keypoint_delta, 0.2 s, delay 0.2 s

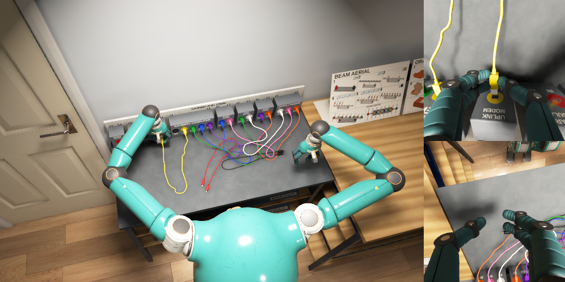R 430 1240 677, -1 100 -1, -99 -1 -11, 27, tips 0 -22 145, 12 22 147, -12 22 147. L -215 1303 809, 7 100 7, -98 8 -18, 9, tips 0 13 144, 12 -14 146, -12 -13 146. Base. Camera 1384, 2 85 53, 100 -2 0

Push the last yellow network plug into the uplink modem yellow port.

R500500500505500500496500499t500500500i500500500m500501500 L500502501509498502491500499t500482492i500516493m500514494 B500500500
